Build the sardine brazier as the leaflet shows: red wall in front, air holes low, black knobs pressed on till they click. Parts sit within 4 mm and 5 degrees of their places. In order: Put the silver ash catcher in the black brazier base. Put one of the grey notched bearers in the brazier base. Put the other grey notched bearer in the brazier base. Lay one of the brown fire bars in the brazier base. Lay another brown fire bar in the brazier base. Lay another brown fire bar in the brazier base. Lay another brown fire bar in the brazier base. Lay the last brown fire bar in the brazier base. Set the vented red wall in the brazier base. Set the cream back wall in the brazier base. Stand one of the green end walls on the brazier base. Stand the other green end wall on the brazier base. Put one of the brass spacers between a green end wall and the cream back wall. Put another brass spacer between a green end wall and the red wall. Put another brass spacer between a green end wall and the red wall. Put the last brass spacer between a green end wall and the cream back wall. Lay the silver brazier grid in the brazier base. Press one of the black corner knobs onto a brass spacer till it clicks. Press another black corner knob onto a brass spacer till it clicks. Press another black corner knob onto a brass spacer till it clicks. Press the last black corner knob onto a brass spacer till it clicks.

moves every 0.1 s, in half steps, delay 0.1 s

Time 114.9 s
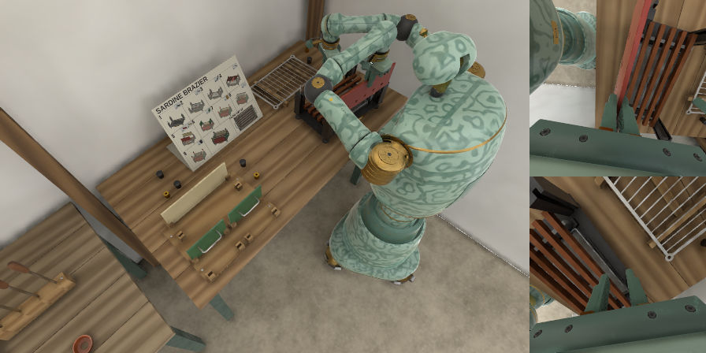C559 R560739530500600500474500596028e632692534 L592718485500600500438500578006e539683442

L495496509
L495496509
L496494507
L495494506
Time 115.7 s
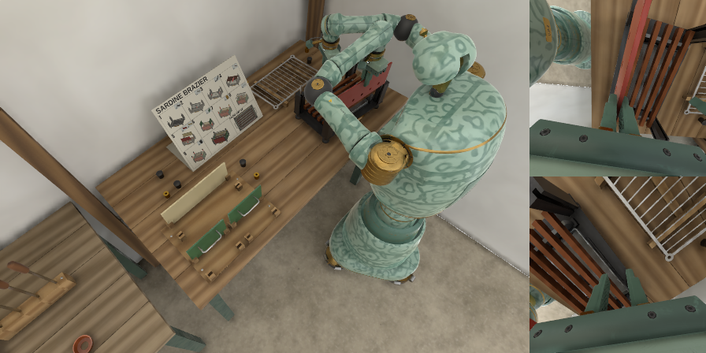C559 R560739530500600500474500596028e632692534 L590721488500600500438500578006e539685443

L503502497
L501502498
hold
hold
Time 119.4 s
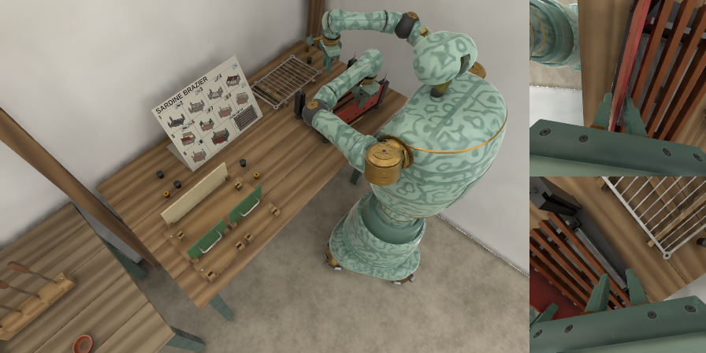C559 R560734530500600500474500596028e632689533 L590746488500600500438500578020e539709441

R504438501 L486444473
R506452502 L469452443
R504472501 L451468415
L440482396e421484429
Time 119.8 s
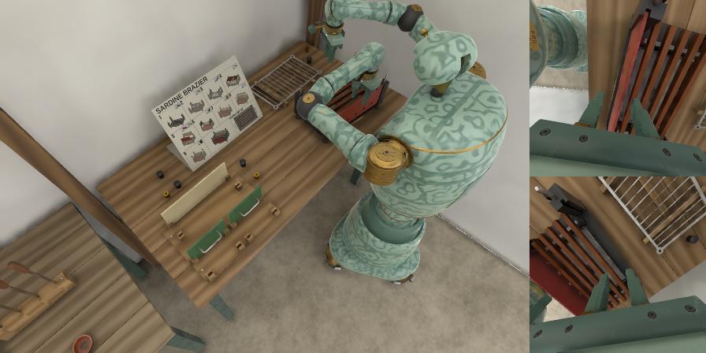C559 R561722531500600500474500596028e632680533 L585735478500600501438499579044e529696436

L435494387e418496417
L432498387e421500407
L423500395e426500395
L414498403e432504382
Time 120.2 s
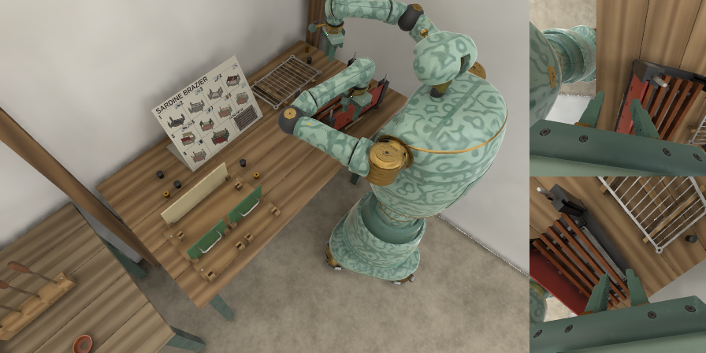C559 R561722531500600500474500596028e632680533 L571734455500600501438499578044e513696416

L404498413e439510369
L393500425498500499500
L383502437
L378500446e480500361
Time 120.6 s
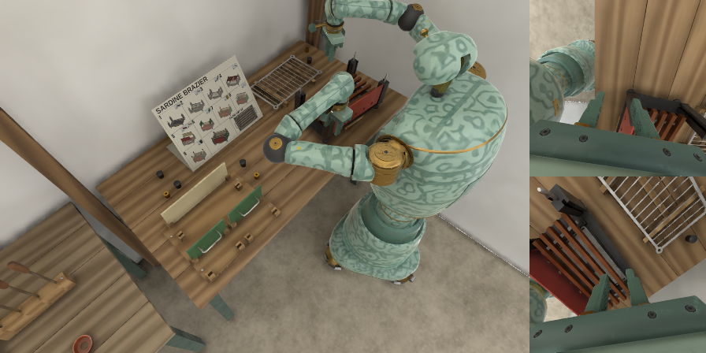C559 R561722531500600500474500596028e632680533 L553734441501600501438499578044e505698396

L380500453
L384500459
L401500465
L425500475
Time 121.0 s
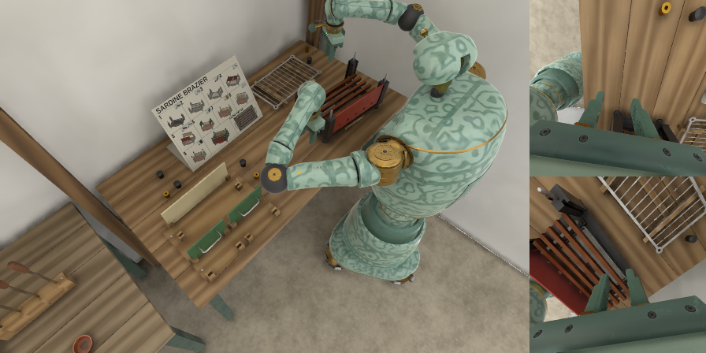C559 R561722531500600500474500596028e632680533 L529734431501600501438500578044e503700370

L457500486
hold
hold
hold
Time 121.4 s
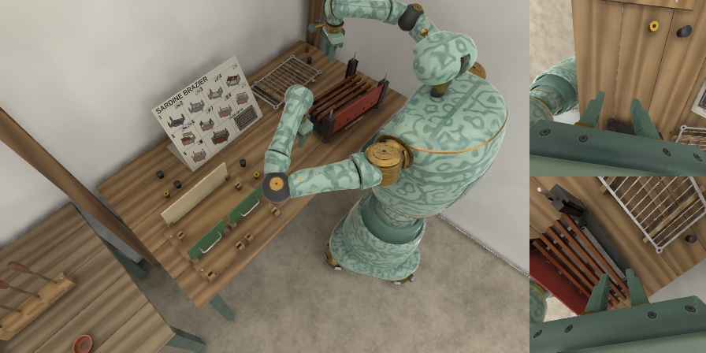C559 R561722531500600500474500596028e632680533 L522734428500600500438500578044e504700362

hold
hold
R499500502 L500500500
hold
R500500500 L502500501
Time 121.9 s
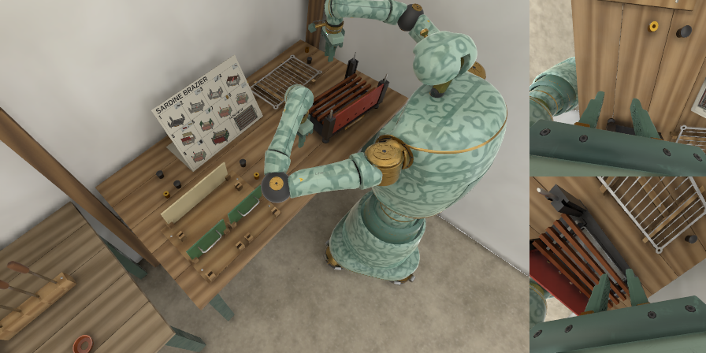C559 R561722531500600500474500596028e632680532 L522734428500600500438500578044e504700363

hold
hold
hold
B501505505
B503514512
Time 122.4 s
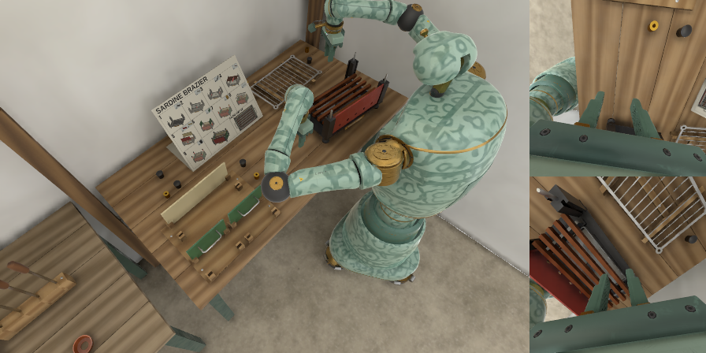C559 R561722531500600500474500596028e632681532 L522734429500600500438500578044e504700363

B506526522
B509536531
B510545539
B511552545
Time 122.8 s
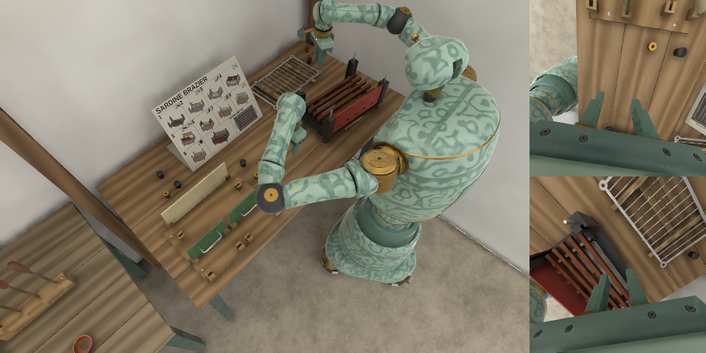C559 R546722521500600500468500595028e617681527 L513734417500600500434500575044e498700350

B512559550
B513565556
B514568559
B514569560
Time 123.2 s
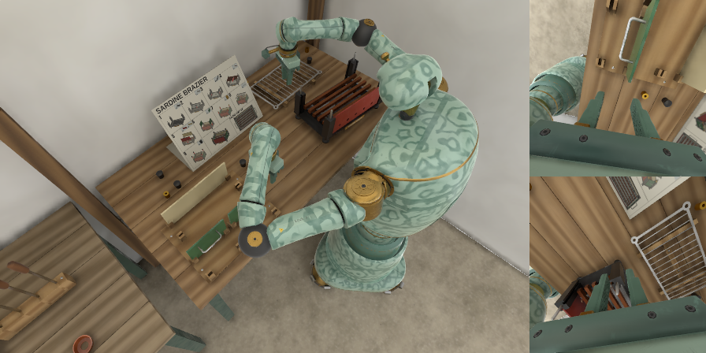C559 R510722493500600500455500589028e580681508 L492734385500600500424500565044e487700317

B514569559
B514568559
B513564555
B512558551
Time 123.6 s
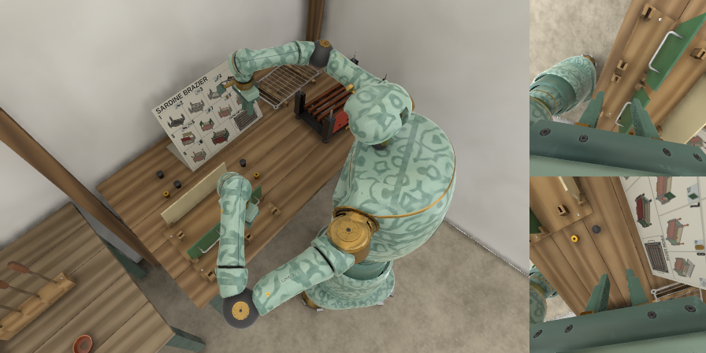C559 R473722453500600500441500580028e539681480 L474734343500600500414500551044e481700275

B511551544
B509543538
B507534529
B506523520
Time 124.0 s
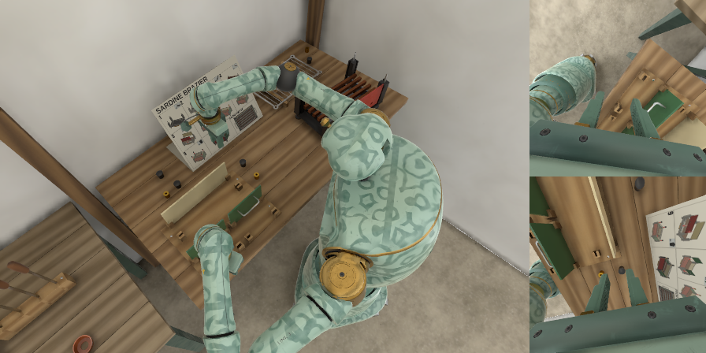C559 R450722417500600500430500572028e512681453 L465734309500600500408500539044e481700243

B504513511
hold
hold
hold
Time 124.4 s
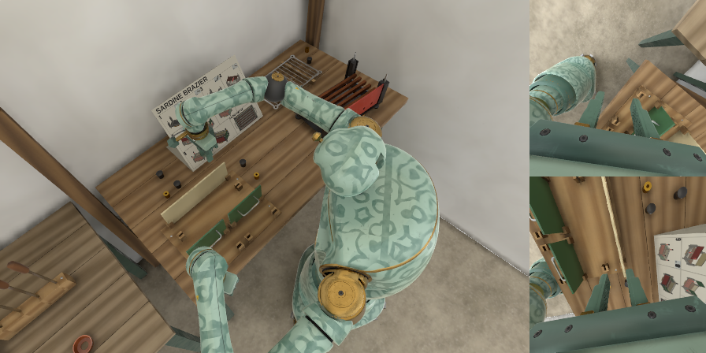C559 R444722406500600500428500569028e504681444 L463734299500600500406500535044e482700233

hold
hold
hold
hold
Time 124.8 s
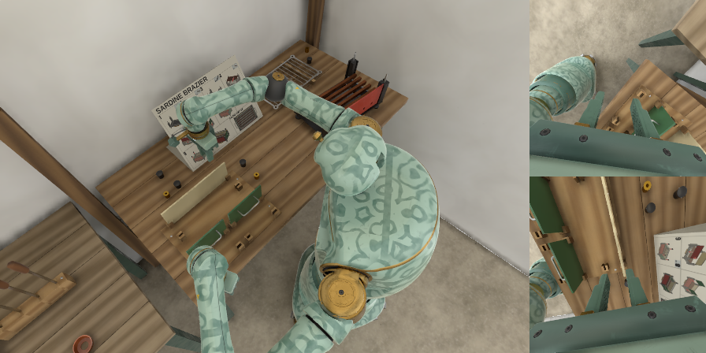C559 R444722406500600500428500569028e504681445 L463734299500600500406500535044e482700233

R483524483
R461554465
R443582450
R435594444
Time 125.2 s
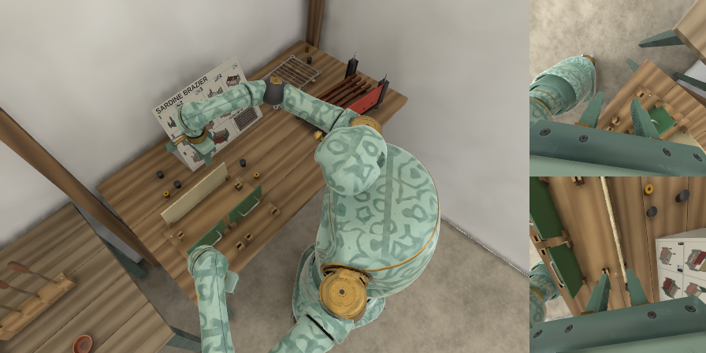C559 R439729402500600500428500569028e499687437 L464734299500600500406500535044e482700233

R443602450
R457604462500502503500
R475588480
R492564494
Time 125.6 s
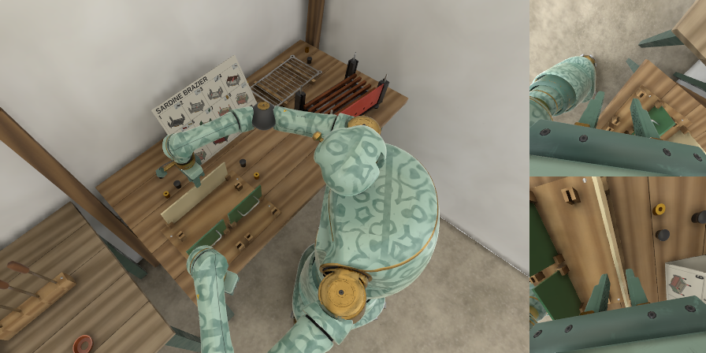C559 R428750393501600500428501569028e493698423 L463734299500600500406500535044e482700233

R500534500
hold
hold
hold
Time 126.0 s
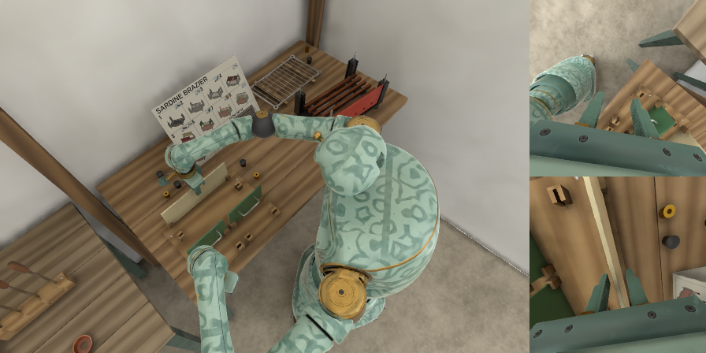C559 R428756392500600500428500570028e494701423 L464734299500600500406500535044e482700233

R500500500500500500472
hold
hold
hold
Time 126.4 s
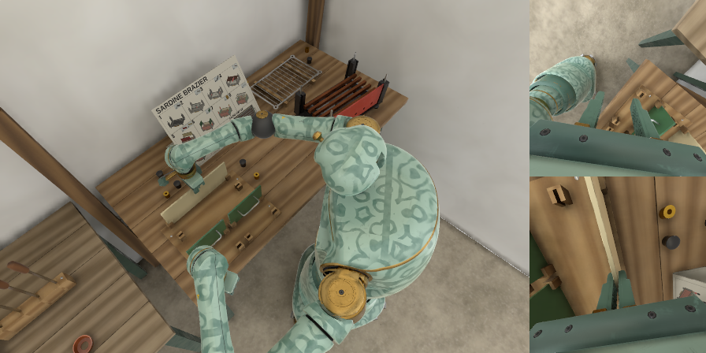C559 R428757392500600500428500569005e494701423 L464734299500600500406500535044e482700233

R502488501
R502470501
R500444500
R501418498
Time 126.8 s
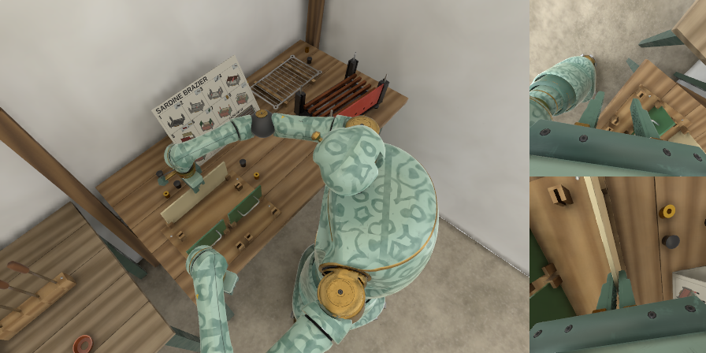C559 R428755393501600500428501569006e494701423 L463734299500600500406500535044e482700233

R507402511
R517406530
R527416556
R539424576
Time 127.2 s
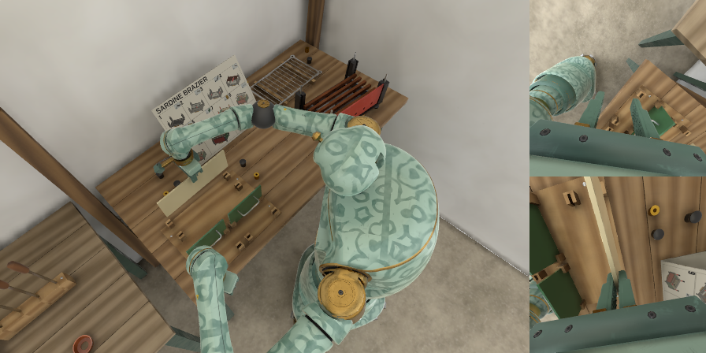C559 R431737398501600500428500570006e495691430 L463734299500600500406500535044e482700233

R547422591
R550426596
R551426599
R549430598
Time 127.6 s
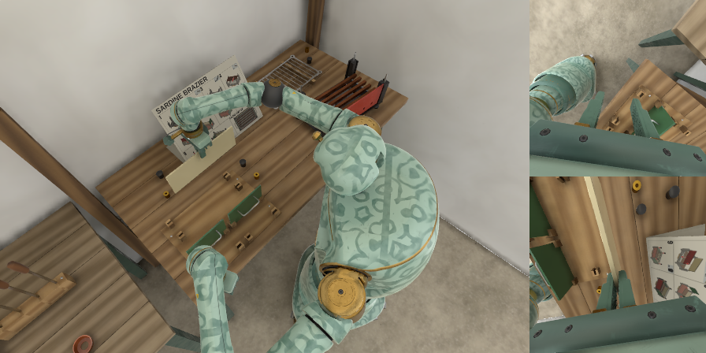C559 R439726415501600500428500569006e502686442 L463734299500600500406500535044e482700233

R550430596
R550432596
R552432597
R550434596
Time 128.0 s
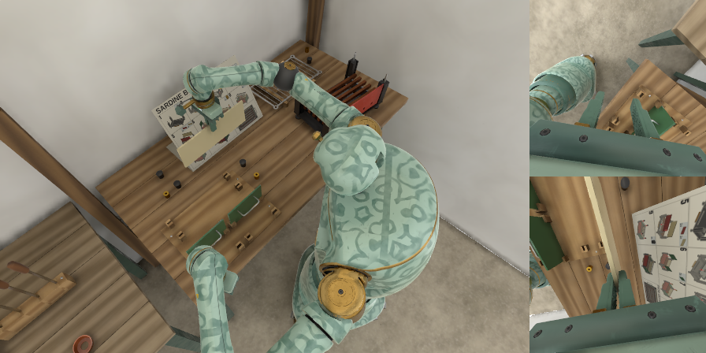C559 R449715435501600500428501569006e513680456 L463734299500600500406500535044e482700233

R545438584
R535448565
R522462542
R512476517
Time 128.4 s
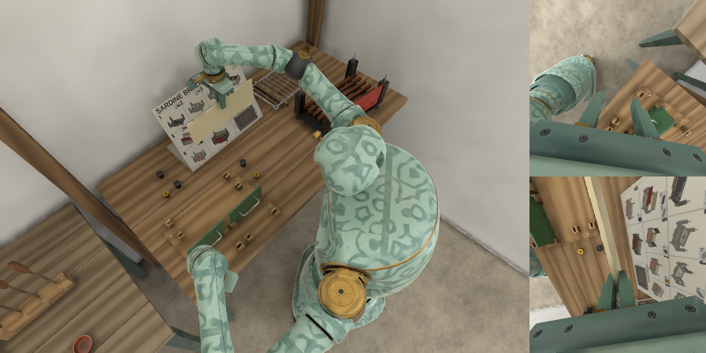C559 R457706451501600500428501569006e523675463 L463734299500600500406500535044e482700233

hold
hold
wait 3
R504486498
hold
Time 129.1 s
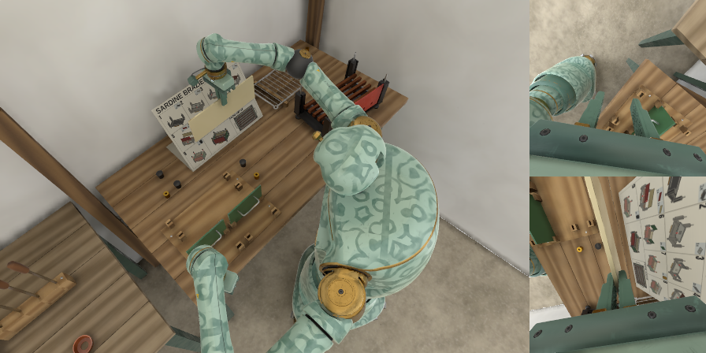C559 R457705452500600500428500570006e524674464 L463734299500600500406500535044e482700233

hold
hold
B499500499
B494498490
B485495473
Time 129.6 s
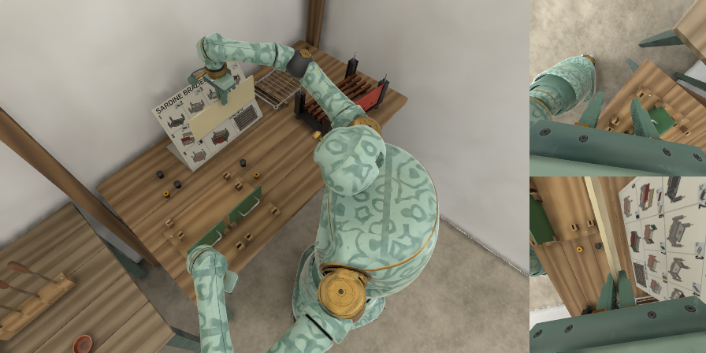C559 R458705453500600500428500570006e526674464 L463734299500600500406500535044e482700234

B474491455
B466489442
B463489437
B465490439
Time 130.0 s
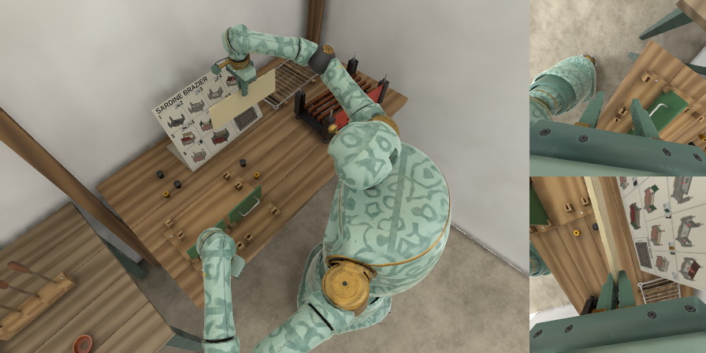C559 R480705466500600500436500577006e549674469 L469734313500600500411500545044e481700245

B471491449
R498490493 B480493465
B491497484
hold
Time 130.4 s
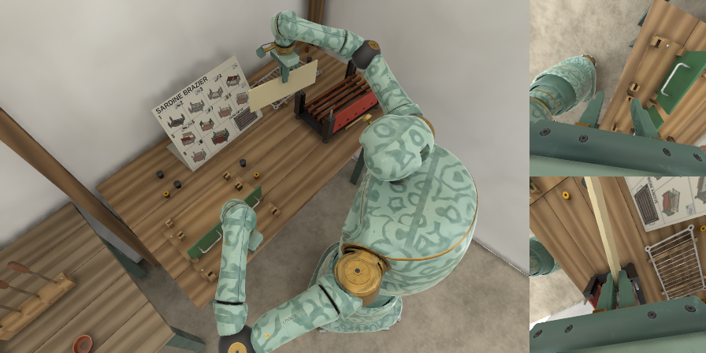C559 R516704480500600500449500586006e583674473 L481734330500600500419500559044e481700262

hold
hold
hold
hold
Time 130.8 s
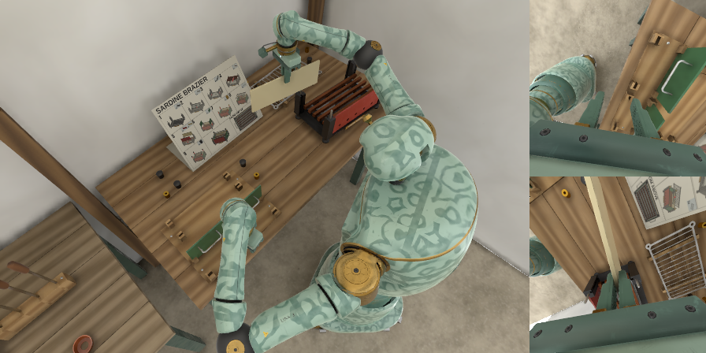C559 R514705479500600500449500586006e582674473 L480734330500600500419500559044e481700261

hold
hold
R509492523
R518494554500498500500
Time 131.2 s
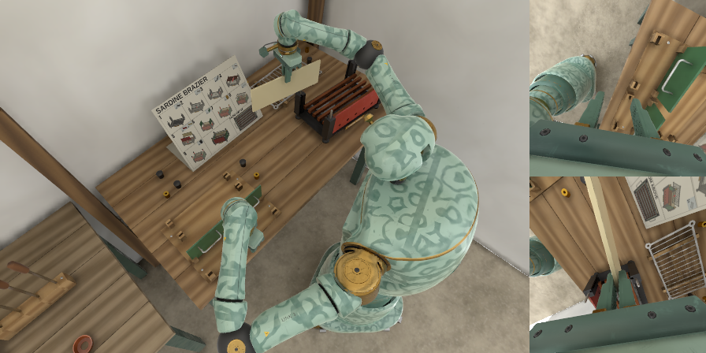C559 R514705479500600500449500586006e582674473 L480734330500600500419500559044e481700261

R525500586500496500500
R530502602502494501500
R538502611503496500500
R549502610503496500500
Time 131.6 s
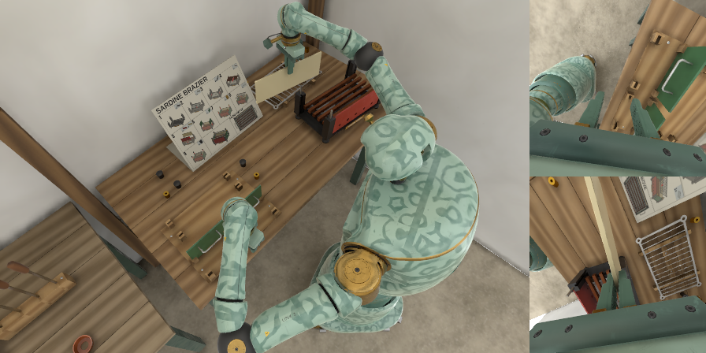C559 R519707498499600499445500584006e582678473 L480734330500600500419500559044e481700261

R565504600501496498500
R584504587501496498500
R600502570501496498500
R612502556501494498500
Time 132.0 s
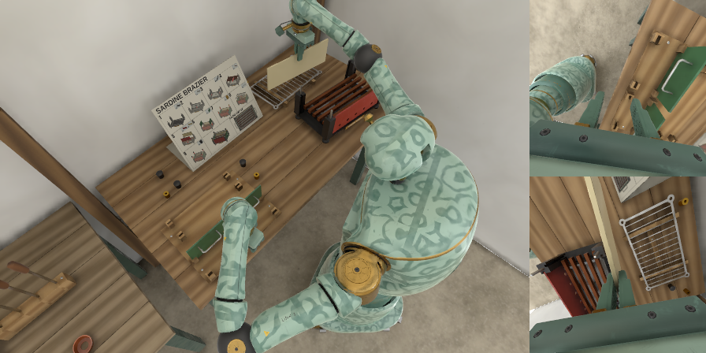C559 R533710518500600500442500582006e587680476 L480734330500600500419500559044e481700261

R612506543500494500500
R607514537502496501500
R581522525502498501500
R553526515501498498500
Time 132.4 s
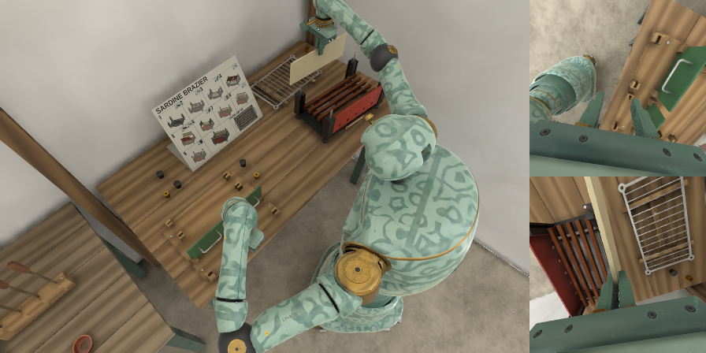C559 R555714528500600500439499579006e604685479 L480734330500600500419500559044e481700261

R522514505
hold
R501488496
hold
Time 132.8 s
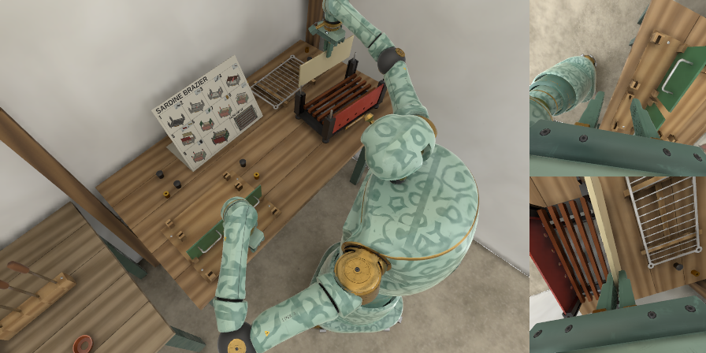C559 R559718530500600500438500579006e606687479 L480734330500600500419500559044e481700261

hold
R505492494
R506492489
R509492489
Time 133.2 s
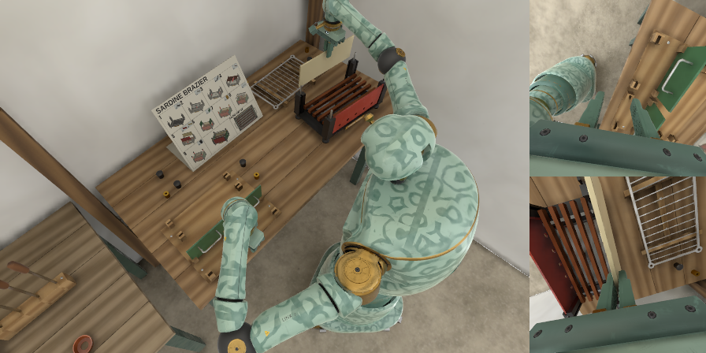C559 R559718529500600500438500579006e606687479 L480734330500600500419500559044e481700261

R507492488
R509494489
R509494489
R510492488499500502500
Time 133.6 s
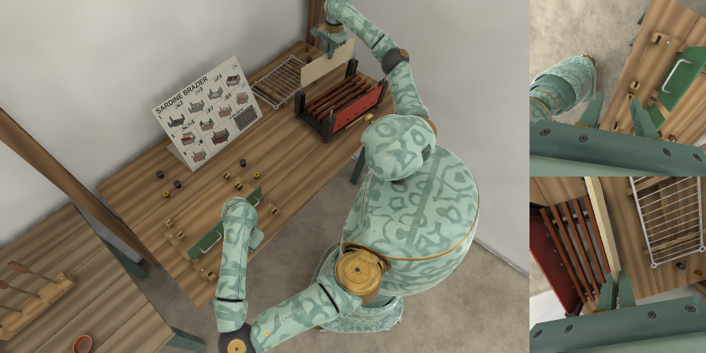C559 R561719528500600500438500579006e610688480 L480734330500600500419500559044e481700261

R509494489
R504498493500500500500
R501500496
R500500497
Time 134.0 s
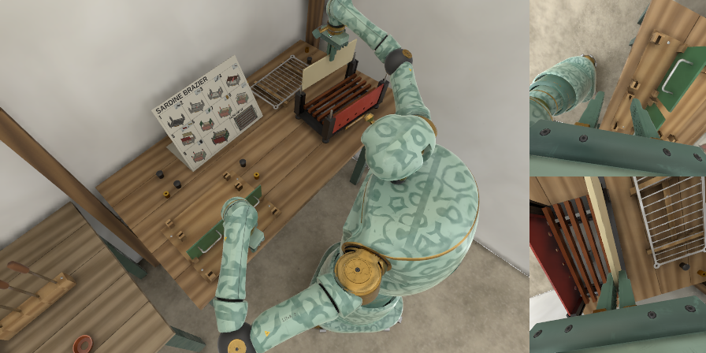C559 R562720526500600500438500579006e612689480 L480734330500600500419500559044e481700261

R503500497
R503500497
hold
hold
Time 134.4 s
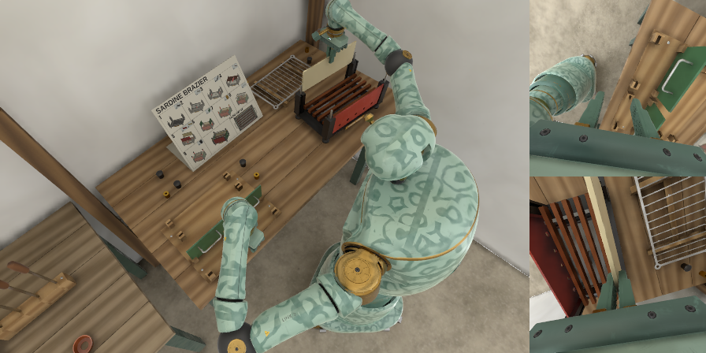C559 R562723526500600500438500579006e613690480 L480734330500600500419500559044e481700261

hold
R501516496
R503546497
R504568498
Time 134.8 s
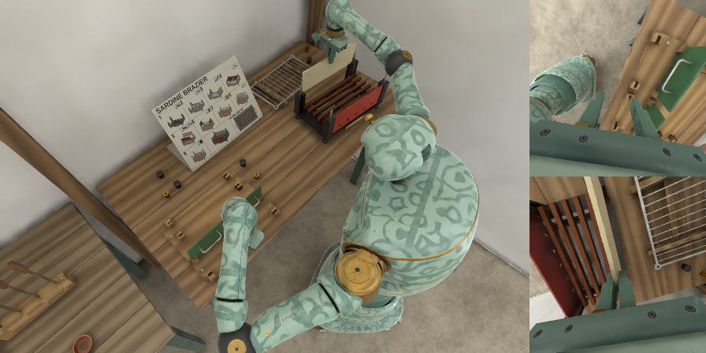C559 R562725526500600500438500579006e614691480 L480734330500600500419500559044e481700261

R503574497
R503572497
R501562496
R503542497
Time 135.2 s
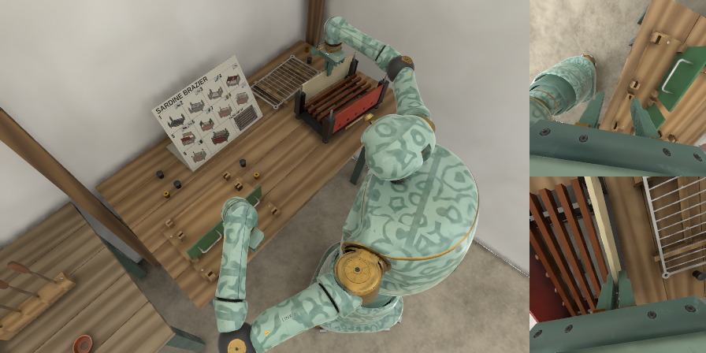C559 R562742526500600500438500579006e617697479 L480734330500600500419500559044e481700261

R503522497
R503502497
hold
hold
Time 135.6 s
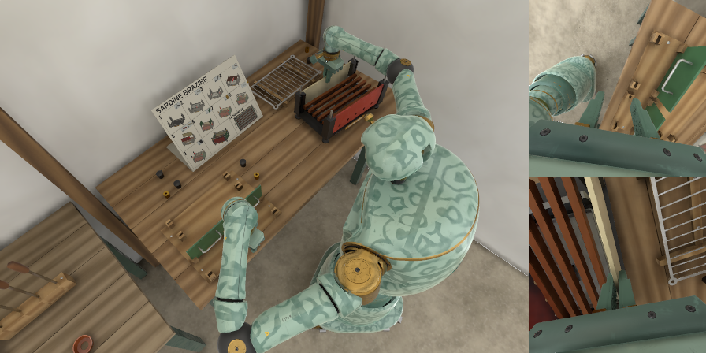C559 R562749526500600500438500579006e617699479 L480734330500600500419500559044e481700261

R501496498
R501506498500500500514
R501508498
R501506498
hold
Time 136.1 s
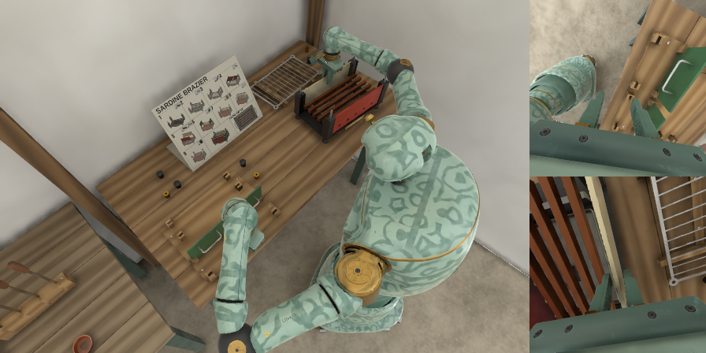C559 R562750526500600500438500579020e617699479 L480734329500600500419500559044e481700261

R501496498
R501484498
R501468498
R501450498
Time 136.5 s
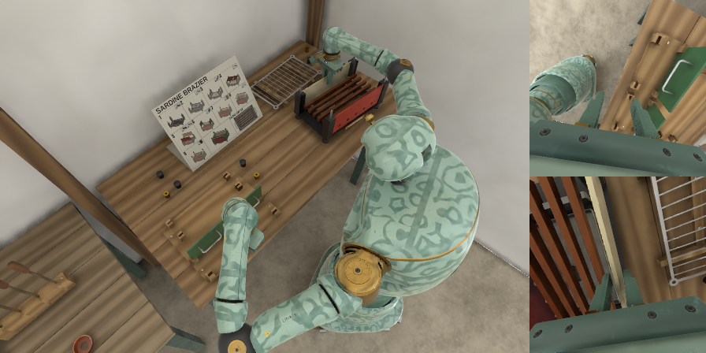C559 R562749526500600500438500579020e617699479 L480734329500600500419500559044e481700261

R499440494500500500506
R483450468
R464466437500498500500
R447480410498496499500
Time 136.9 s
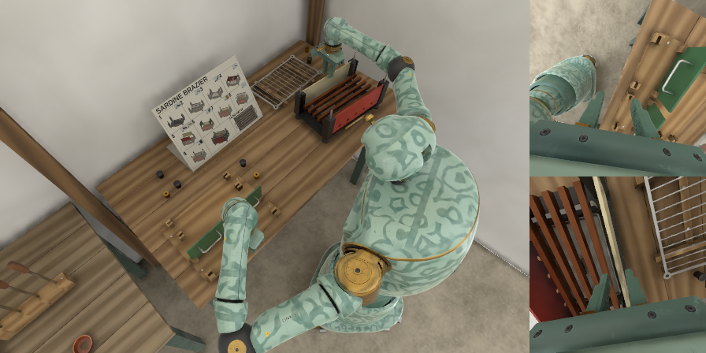C559 R560738522500600500438500579026e617696479 L480734329500600500419500559044e481700261

R439488395
R435496387498496499500
R435500384
R433502383499496502500
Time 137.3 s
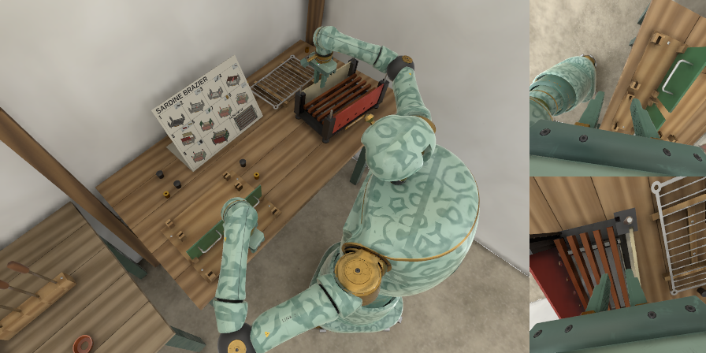C559 R548736501501600500436500577026e614696480 L480734329500600500419500559044e481700261

R433502383
R435502384497496500500
R434504386
R434504386498496499500
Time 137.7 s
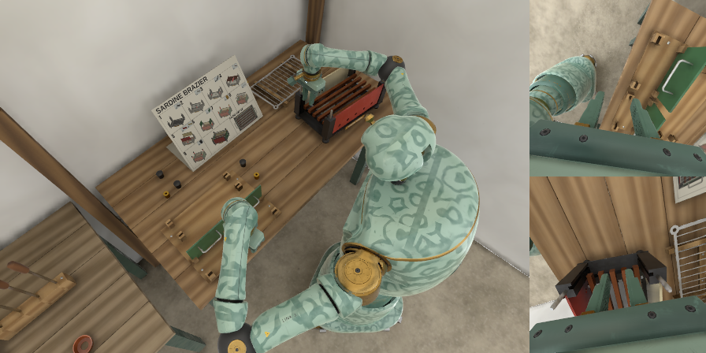C559 R536736480500600500435500576026e607696480 L480734329500600500419500559044e481700261

R435504384
R435504384499496502500
R435506387
R435506390499496502500
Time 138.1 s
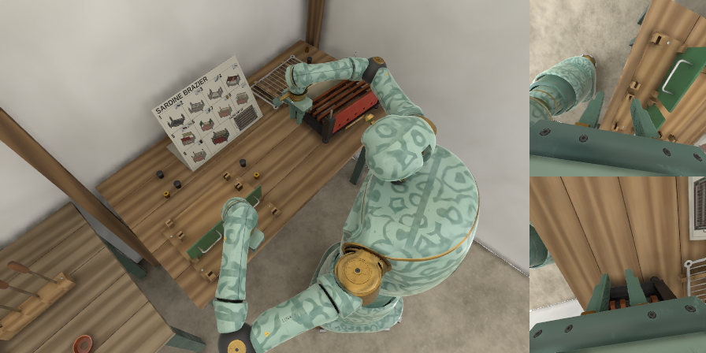C559 R522738456500600500433500574026e590695477 L480734329500600500419500559044e481700261

R434504388
R435504387500498500500
R434504386500496500500
R434504386
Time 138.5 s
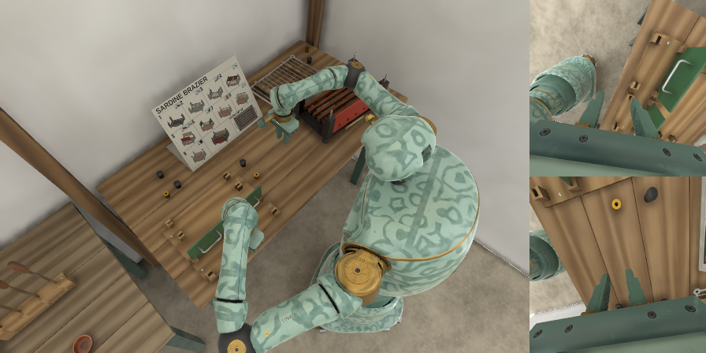C559 R507739430501600501431500573026e565693466 L480734329500600500419500559044e481700261

R435504387499496502500e409504428
R435506390
R434506388499496502500
R434504388
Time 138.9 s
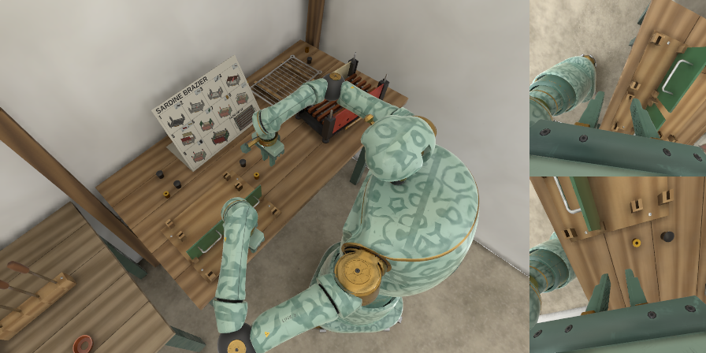C559 R495740409501600500430500571026e551693454 L480734329500600500419500559044e480700261

R437504394499498502500
R448504413499498502500
R459504433
R478502464
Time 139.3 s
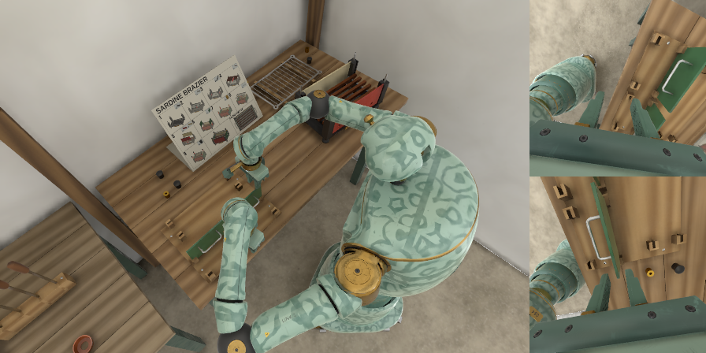C559 R483741388501600500428501570026e537692434 L480734329500600500419500559044e480700261

R492500488
hold
hold
hold
